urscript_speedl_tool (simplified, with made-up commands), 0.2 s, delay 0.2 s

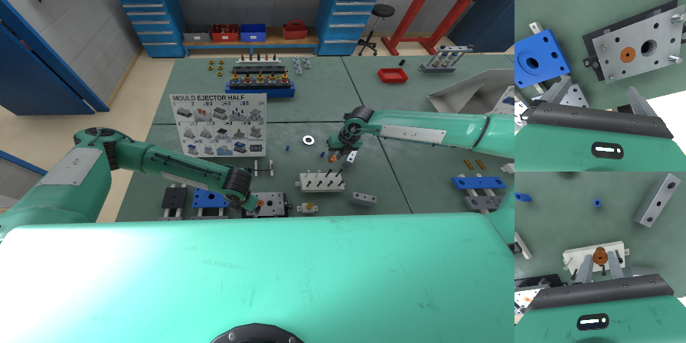R 327 612 410, 0 100 1, 100 0 2, 29. L -56 645 199, 0 100 -1, 89 0 -46, 110. Base. Head -2 61. Camera 750, 0 88 48, 100 0 0

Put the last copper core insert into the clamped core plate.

right: speedl(in_tool([-0.149, -0.247, 0.002, 0.00, 0.00, 0.00]), a=5)
right: rq_move(208)
left: speedl(in_tool([-0.202, -0.071, 0.010, 0.00, 0.01, 1.44]), a=5)
left: rq_move(0)
set_base([0.000, 0.000, 0.00])
set_head([0.00, 0.00])
